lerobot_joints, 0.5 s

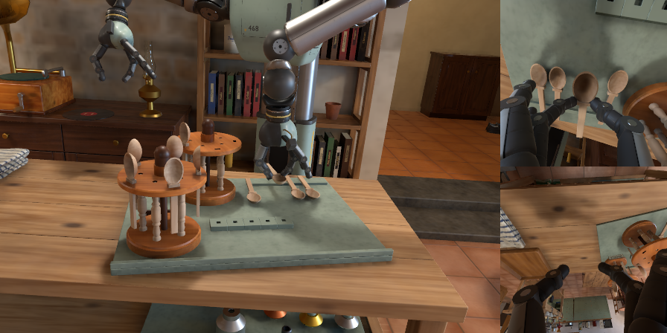R joints 128 70 -122 124 -63 1 30, 521 -297 281, 38 20 -90, -41 91 2, 44, tips 0 -32 144, 23 103 129, 0 30 147, -23 103 129. L joints 101 29 -125 100 -62 11 -74, 485 181 85, -14 1 -99, 61 -79 -9, 18, tips 0 18 145, 23 -78 145, 0 -17 146, -23 -82 144. Torso joints 823. Base. Camera 1376 484 451, -86 -36 -35, -41 91 6
{"right_j1.pos": 128.1, "right_j2.pos": 70.1, "right_j3.pos": -122.1, "right_j4.pos": 124.4, "right_j5.pos": -63.2, "right_j6.pos": 1.2, "right_j7.pos": 29.8, "right_grip.pos": 35, "right_thumb_x.pos": 0.0, "right_thumb_y.pos": -31.5, "right_thumb_z.pos": 144.4, "right_index_x.pos": 23.0, "right_index_y.pos": 102.7, "right_index_z.pos": 129.1, "right_middle_x.pos": 0.0, "right_middle_y.pos": 30.2, "right_middle_z.pos": 146.6, "right_ring_x.pos": -23.0, "right_ring_y.pos": 102.8, "right_ring_z.pos": 128.9, "left_j1.pos": 100.6, "left_j2.pos": 29.3, "left_j3.pos": -125.4, "left_j4.pos": 99.9, "left_j5.pos": -61.9, "left_j6.pos": 11.3, "left_j7.pos": -73.7, "left_grip.pos": 14, "left_thumb_x.pos": 0.0, "left_thumb_y.pos": 18.3, "left_thumb_z.pos": 144.5, "left_index_x.pos": 23.0, "left_index_y.pos": -78.4, "left_index_z.pos": 144.9, "left_middle_x.pos": 0.0, "left_middle_y.pos": -16.9, "left_middle_z.pos": 145.7, "left_ring_x.pos": -23.0, "left_ring_y.pos": -81.6, "left_ring_z.pos": 143.6, "t1.pos": 822.6, "forward.pos": 0.0, "left.pos": 0.0, "turn_left.pos": 0.0}

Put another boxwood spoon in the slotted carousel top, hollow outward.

{"right_j1.pos": 128.2, "right_j2.pos": 70.2, "right_j3.pos": -122.1, "right_j4.pos": 124.4, "right_j5.pos": -63.3, "right_j6.pos": 1.3, "right_j7.pos": 29.8, "right_grip.pos": 35, "right_thumb_x.pos": 0.0, "right_thumb_y.pos": -32.0, "right_thumb_z.pos": 144.3, "right_index_x.pos": 23.0, "right_index_y.pos": 102.8, "right_index_z.pos": 129.3, "right_middle_x.pos": 0.0, "right_middle_y.pos": 30.3, "right_middle_z.pos": 146.5, "right_ring_x.pos": -23.0, "right_ring_y.pos": 102.7, "right_ring_z.pos": 129.0, "left_j1.pos": 105.0, "left_j2.pos": 26.8, "left_j3.pos": -120.1, "left_j4.pos": 90.5, "left_j5.pos": -70.9, "left_j6.pos": 10.8, "left_j7.pos": -43.0, "left_grip.pos": 2, "left_thumb_x.pos": 0.0, "left_thumb_y.pos": 11.6, "left_thumb_z.pos": 142.2, "left_index_x.pos": 23.0, "left_index_y.pos": -77.8, "left_index_z.pos": 145.3, "left_middle_x.pos": 0.0, "left_middle_y.pos": -6.6, "left_middle_z.pos": 142.1, "left_ring_x.pos": -23.0, "left_ring_y.pos": -77.9, "left_ring_z.pos": 144.8, "t1.pos": 822.3, "forward.pos": 0.0, "left.pos": 0.0, "turn_left.pos": 0.0}
